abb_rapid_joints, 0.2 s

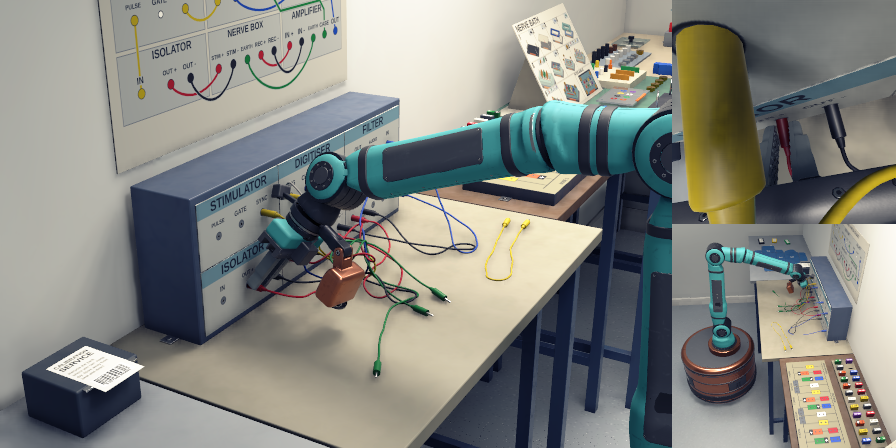R joints -14 -2 111 29 41 169, 701 231 66, 43 44 -79, 22 -90 -38, 12. Camera -421 1144 760, 66 -65 -38, -70 -71 -2
MoveAbsJ [-13.8,-1.8,111.3,29.3,40.9,169.0], vmax, fine, tool0;
g_MoveTo 12.5;

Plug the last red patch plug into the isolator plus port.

MoveAbsJ [-13.9,-1.9,111.4,29.3,40.9,169.1], vmax, fine, tool0;
g_MoveTo 25.4;
